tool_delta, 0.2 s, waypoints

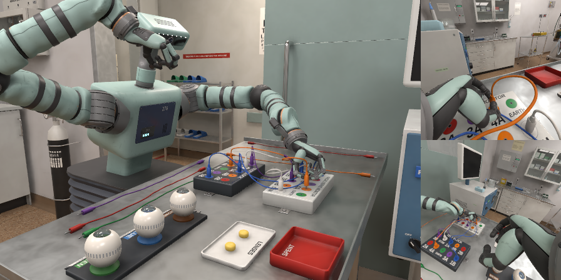R -106 3 801, 27 87 42, 84 0 -54, 10, tips 14 23 90, 15 56 91, 5 36 63. L 238 274 781, -30 76 -57, -87 2 50, 1, tips 15 -30 90, 15 -50 91, 5 -38 52. Base. Camera 1194, 0 21 98, 100 0 0

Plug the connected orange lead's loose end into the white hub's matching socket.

R500500500500500500499t500499500i500500500m500500500 L499500502500500500499t502478486i504521485m500500500 B501501500
